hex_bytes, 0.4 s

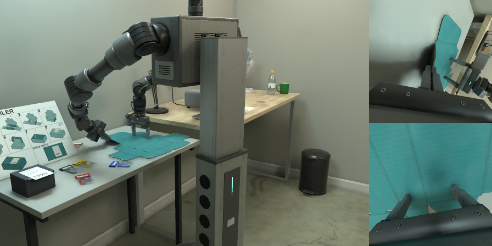R -262 553 1875, 0 100 0, -82 0 58, 100. L -429 533 1754, 46 64 61, 40 -77 51, 2. Base. Camera 568, 0 25 97, 100 0 0

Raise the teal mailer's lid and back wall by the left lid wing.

8007FE71E8008008001747F57F2806800800800FF5800800800
